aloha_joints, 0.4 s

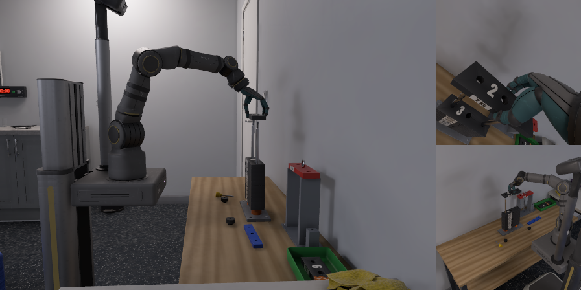R joints 40 16 67 90 -40 54 43, 535 108 390, 1 -1 -100, 99 -10 1, 43, tips 12 13 104, 20 67 105, 5 71 105. Torso joints 528. Base. Camera 351 -1188 438, 3 99 -13, 100 -3 0
[0.693, 0.283, 1.162, 1.563, -0.691, 0.948, 0.744, 0.54, 0.012, 0.013, 0.104, 0.020, 0.067, 0.105, 0.005, 0.071, 0.105, 0.528, 0.000, 0.000, 0.000]

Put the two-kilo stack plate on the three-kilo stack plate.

[0.680, 0.276, 1.147, 1.592, -0.713, 0.926, 0.773, 0.35, 0.017, 0.056, 0.086, 0.018, 0.045, 0.100, 0.005, 0.044, 0.097, 0.529, 0.000, 0.000, 0.000]
